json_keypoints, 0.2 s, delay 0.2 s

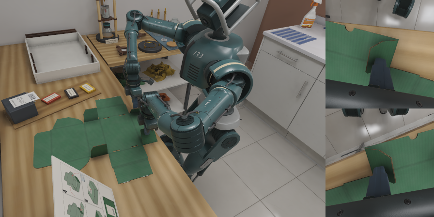R 363 -52 874, -4 14 -99, -18 97 15, 0. L 329 135 875, 2 -14 -99, -18 97 -15, 0. Base. Camera 453 849 1614, -19 -75 -64, -98 19 7
{"right": {"points": [367.6, -68.8, 993.0, 365.1, -61.3, 872.9, 361.6, -41.9, 875.8]}, "left": {"points": [326.7, 152.1, 994.0, 327.7, 144.5, 873.8, 331.3, 125.0, 876.7]}, "base": [0.0, 0.0, 0.000]}

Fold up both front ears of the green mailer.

{"right": {"points": [366.9, -65.3, 959.2, 362.2, -43.7, 840.8, 358.6, -23.9, 846.4]}, "left": {"points": [326.9, 147.9, 959.9, 331.3, 126.8, 841.5, 334.8, 107.6, 846.7]}, "base": [0.1, 0.0, 0.000]}
